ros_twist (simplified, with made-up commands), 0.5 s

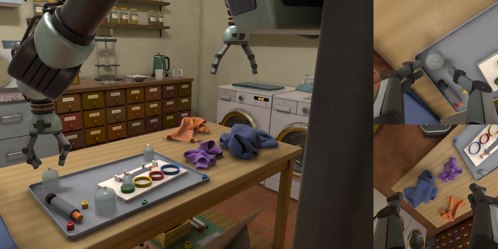R 642 -27 341, 0 0 -100, 0 100 0, 126, tips 0 -75 146, 12 74 147, -12 74 147. L 463 562 90, 0 0 -100, 3 -100 0, 49, tips 0 33 145, 12 -32 146, -12 -33 147. Base. Camera -372 261 429, 96 -12 -27, -12 -99 2

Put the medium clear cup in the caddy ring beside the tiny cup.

right_twist: {linear: {x: 0.000, y: 0.000, z: 0.000}, angular: {x: 0.00, y: 0.00, z: 0.00}}
right_gripper: {position: 0.126}
right_thumb: {thumb_x: 0.000, thumb_y: 0.000, thumb_z: 0.000}
right_index: {index_x: 0.000, index_y: 0.000, index_z: 0.000}
right_middle: {middle_x: 0.000, middle_y: 0.000, middle_z: 0.000}
left_twist: {linear: {x: 0.004, y: 0.001, z: -0.047}, angular: {x: -0.01, y: 0.00, z: 0.08}}
left_gripper: {position: 0.057}
left_thumb: {thumb_x: 0.000, thumb_y: 0.006, thumb_z: 0.000}
left_index: {index_x: 0.000, index_y: -0.008, index_z: 0.000}
left_middle: {middle_x: 0.000, middle_y: -0.008, middle_z: -0.002}
cmd_vel: {linear: {x: 0.000, y: 0.000}, angular: {z: 0.000}}
